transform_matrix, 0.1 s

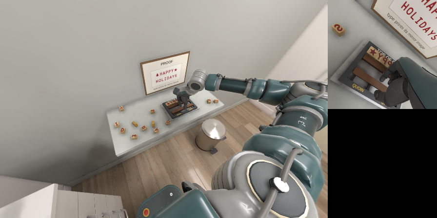R 444 -352 886, -25 0 -97, 97 -4 -25, 12, tips 15 28 125, 15 65 125, 6 44 74, -10 40 66, -22 39 60. Camera 120 -43 1380, 56 -31 -77, -49 -87 0
matrix: 0.034 0.968 -0.250 0.444 0.999 -0.036 0.000 -0.352 -0.009 -0.249 -0.968 0.886; gripper: 0.012; thumb: 0.015 0.028 0.125; index: 0.015 0.065 0.125; middle: 0.006 0.044 0.074; ring: -0.010 0.040 0.066; little: -0.022 0.039 0.060

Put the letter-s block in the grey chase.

matrix: 0.026 0.968 -0.250 0.444 1.000 -0.027 -0.002 -0.352 -0.009 -0.250 -0.968 0.895; gripper: 0.017; thumb: 0.015 0.025 0.124; index: 0.015 0.069 0.125; little: -0.021 0.039 0.059
